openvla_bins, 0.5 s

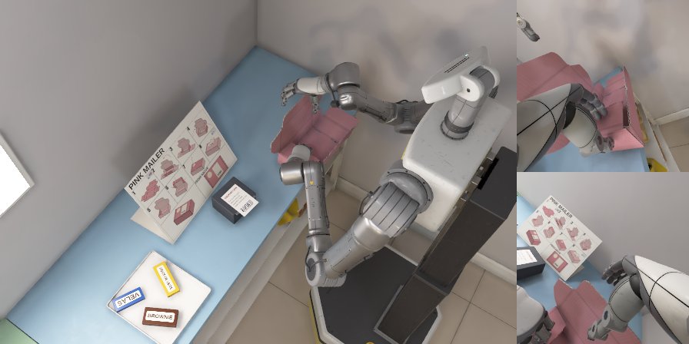R 141 -226 1843, -15 48 87, -94 -35 4, 91, tips 10 -3 134, 25 104 135, 7 104 135, -11 105 131. L 164 -31 1982, 2 29 96, -30 91 -27, 43, tips 14 -21 134, 25 -80 135, 6 -81 135, -11 -81 132. Base. Camera 2527, 1 -53 -85

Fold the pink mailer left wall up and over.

128 128 128 128 128 128 222 128 128 128 128 128 128 128 128 128 128 128 128 127 130 134 114 135 148 107 128 128 128 128 128 128 128 128 128 128 128 128 128 128 128
